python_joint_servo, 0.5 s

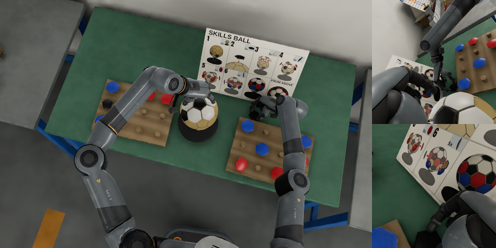R joints 67 24 -52 22 105 -59 -25, 720 -159 795, -30 35 -89, 88 47 -10, 13, tips 16 27 123, 25 67 124, 6 45 63, -13 42 57. L joints 84 60 -76 72 -55 61 129, 632 92 1065, 6 -2 -100, -30 95 -4, 61, tips 16 6 123, 28 -98 125, 6 -44 75, -13 -40 67. Torso joints 628. Base. Camera 103 66 2334, 32 5 -95, 14 -99 0
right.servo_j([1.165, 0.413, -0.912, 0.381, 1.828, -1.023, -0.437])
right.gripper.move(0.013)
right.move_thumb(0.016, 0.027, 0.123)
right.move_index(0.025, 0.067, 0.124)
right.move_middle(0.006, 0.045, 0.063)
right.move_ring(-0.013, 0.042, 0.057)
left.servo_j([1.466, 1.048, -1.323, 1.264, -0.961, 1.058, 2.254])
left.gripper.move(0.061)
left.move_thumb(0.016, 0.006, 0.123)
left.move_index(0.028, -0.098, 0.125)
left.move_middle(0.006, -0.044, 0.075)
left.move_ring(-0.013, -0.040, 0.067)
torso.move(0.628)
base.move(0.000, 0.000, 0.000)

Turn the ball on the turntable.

right.servo_j([1.165, 0.402, -0.889, 0.362, 1.810, -1.026, -0.449])
right.gripper.move(0.000)
right.move_thumb(0.018, 0.043, 0.118)
right.move_index(0.024, 0.051, 0.119)
right.move_ring(-0.013, 0.042, 0.058)
left.servo_j([1.491, 1.015, -1.360, 1.231, -0.986, 1.064, 2.348])
left.move_thumb(0.017, 0.006, 0.123)
left.move_ring(-0.013, -0.040, 0.066)
